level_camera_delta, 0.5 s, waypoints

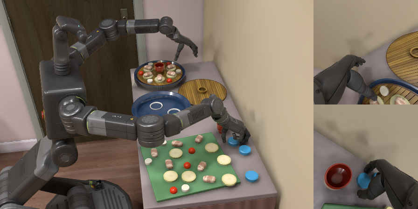R 280 1044 1180, -1 100 0, 100 1 0, 64, tips 15 7 125, 24 86 125, 6 86 125, -10 40 66, -22 39 60. L 113 946 1767, 0 100 0, -95 0 -31, 96, tips 15 12 123, 21 -106 124, 4 -106 125, -13 -107 122, -28 -104 102. Base. Camera 1063, -3 58 81, 100 5 0

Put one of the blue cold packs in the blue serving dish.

R500504500500500500501t500500500i500500500m500500500r500500500l500500500 L499501500500500500500 B500500500
